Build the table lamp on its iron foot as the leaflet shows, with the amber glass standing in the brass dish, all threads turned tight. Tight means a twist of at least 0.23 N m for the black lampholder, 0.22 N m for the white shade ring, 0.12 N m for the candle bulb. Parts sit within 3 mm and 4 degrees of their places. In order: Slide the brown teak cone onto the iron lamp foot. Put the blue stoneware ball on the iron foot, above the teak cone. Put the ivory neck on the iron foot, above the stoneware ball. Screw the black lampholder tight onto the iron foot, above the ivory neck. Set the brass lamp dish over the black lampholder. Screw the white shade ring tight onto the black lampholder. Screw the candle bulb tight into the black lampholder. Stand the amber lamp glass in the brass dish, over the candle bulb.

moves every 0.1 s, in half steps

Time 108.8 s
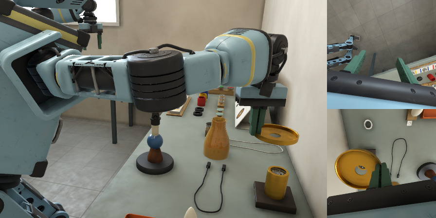C519 R564576409500600500400500500003e500530366 L410549609500600500577500564074e337517596

hold
hold
hold
R485478511500478500500
R467460524500456500500
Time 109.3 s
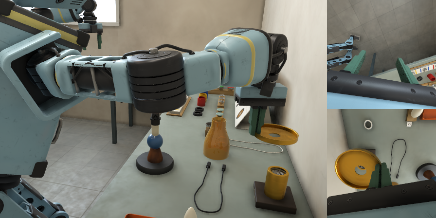C519 R562574409500600500400500494003e500530365 L410548609500600500577500564074e337517596

R452462537500446498500
R440476545500442498500
R435488548498442500500
R435494550498442502500
R435498550500442502500
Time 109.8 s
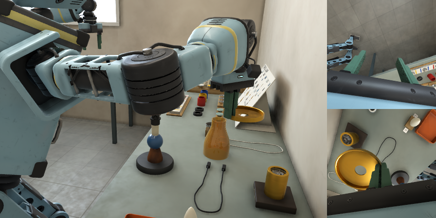C519 R547568421501600499417500444003e499530364 L410548609500600500577500564074e337517596

R435500550502442500500
R435500550502442500500e501492506
R435500550500442500500e506488509
R435500550500442500500e507486514
R435500548500442500500e511490516
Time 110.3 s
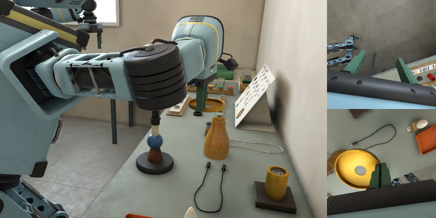C519 R530569435501600500459500409003e500528365 L410548609500600500577500564074e337517596

R437500549500442500500e514490521
R437500549500442500500e515486526
R437502549500442502500
R435506548500442502500
R438512547500444500500
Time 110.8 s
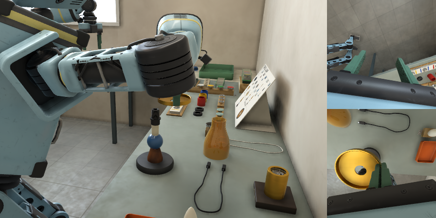C519 R513569449500600500513500401003e505524373 L410548609500600500577500564074e337517596

R442520543500448500500
R459530532502462502500
R476534520502478502500
R488522508
hold
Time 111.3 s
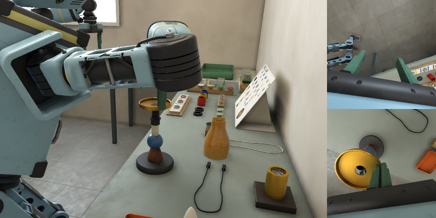C519 R503576456500600500542500409003e508524380 L410548609500600500577500564074e337517596

R500500500
hold
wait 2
R502500500
R502504502502500502500
R501510504504500503500
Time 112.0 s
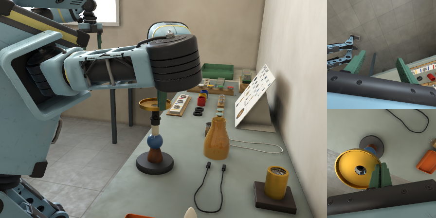C519 R503576457499600500541501409003e508525380 L410548609500600500577500564074e337517596

R501512504
R501510504
R500510502
R500510500
R500510500
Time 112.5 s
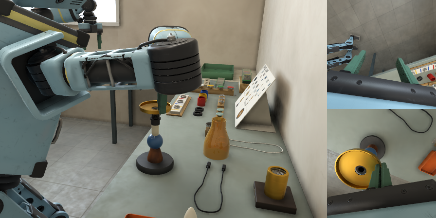C519 R503580457499600501541502409003e508526380 L410548609500600500577500564074e337517596

R500510500
R500512500
R500512500
R500510500e502496502
R500510500
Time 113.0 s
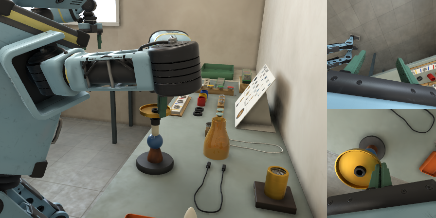C519 R503582457499600501541502409003e509526380 L410548609500600500577500564074e337517596

R500510502
R500512500
R500510500
R500510500
R500510500
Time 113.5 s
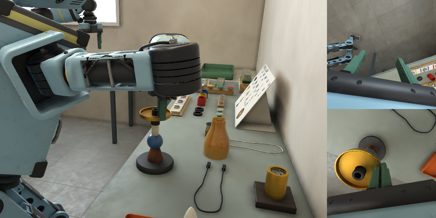C519 R503585457499600501541502409003e509527380 L410548609500600500577500564074e337517596

R500512500
R500510500
R500508500
hold
hold
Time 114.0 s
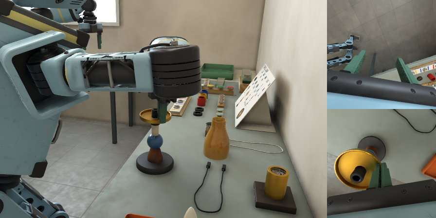C519 R503588457499600502541502409003e509528380 L410548609500600500577500564074e337517596

R500500500500500500500
hold
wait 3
R500500500500500500540
R500500500500500500540
R500500500500500500538
